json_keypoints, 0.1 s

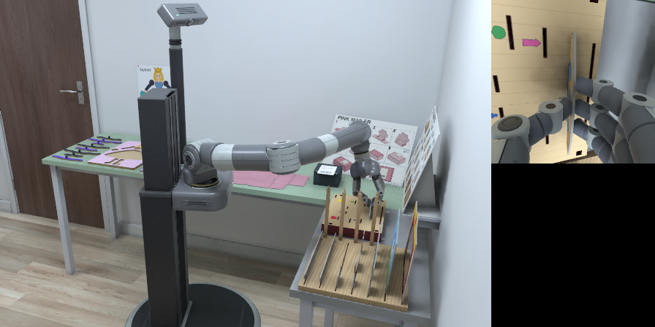R 723 46 94, 27 -9 -96, 93 -23 28, 0, tips 0 -12 175, 30 9 177, 0 9 177, -30 9 177. Base. Camera 380 -1638 858, -9 93 -35, 100 9 0
{"arm": {"points": [691.2, 56.7, 208.7, 713.9, 48.7, 90.7, 732.5, 44.1, 96.3], "thumb": [0.0, -11.8, 175.1], "index": [30.3, 8.8, 177.0], "middle": [0.0, 8.8, 177.0], "ring": [-30.3, 8.8, 177.0]}, "base": [0.0, 0.0, 0.000]}

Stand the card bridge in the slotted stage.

{"arm": {"points": [700.8, 52.6, 209.3, 717.9, 47.5, 90.3, 736.8, 42.8, 94.8], "thumb": [0.0, 6.2, 166.6], "index": [30.3, 0.4, 173.8], "middle": [0.0, 0.4, 173.8], "ring": [-30.3, 0.4, 173.8]}}
